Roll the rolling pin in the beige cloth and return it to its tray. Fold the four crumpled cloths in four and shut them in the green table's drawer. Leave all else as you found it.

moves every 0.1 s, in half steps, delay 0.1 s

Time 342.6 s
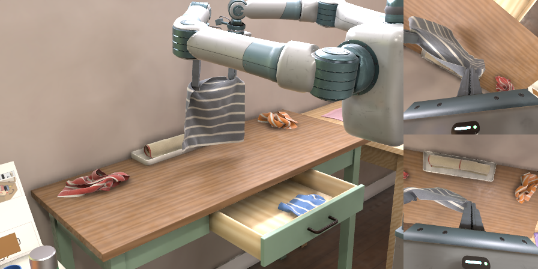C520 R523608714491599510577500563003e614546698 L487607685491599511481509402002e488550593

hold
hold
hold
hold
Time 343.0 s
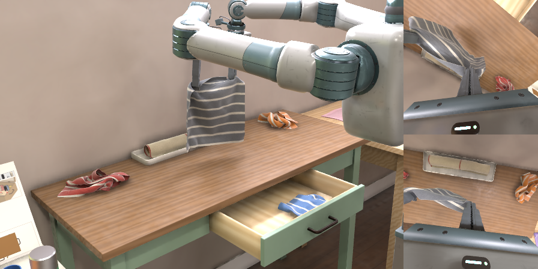C520 R523608714491599510577500563003e614546698 L487607685491599511481509402002e488550593

hold
hold
hold
hold
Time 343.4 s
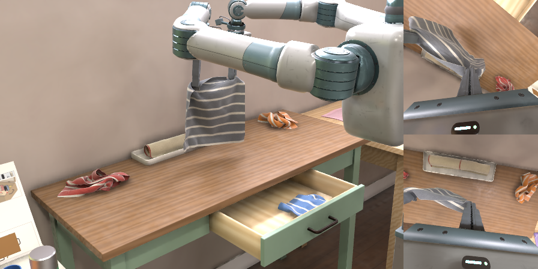C520 R523608714491599510577500563003e614546698 L487607685491599511481509402002e488550593

hold
hold
hold
hold
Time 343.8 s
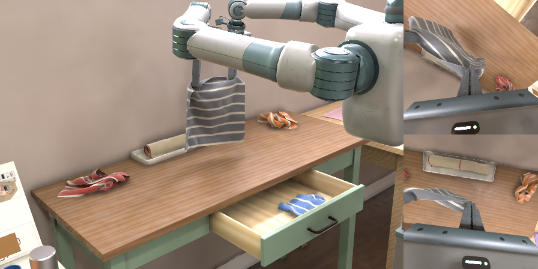C520 R523608714491599510577500563003e614546698 L487607685491599511481509402002e488550593

hold
R502498499502498499500 L499500498500506500500
R501500504502496499500 L497500499500514500500
R500500506502494499500 L494502500499524503500
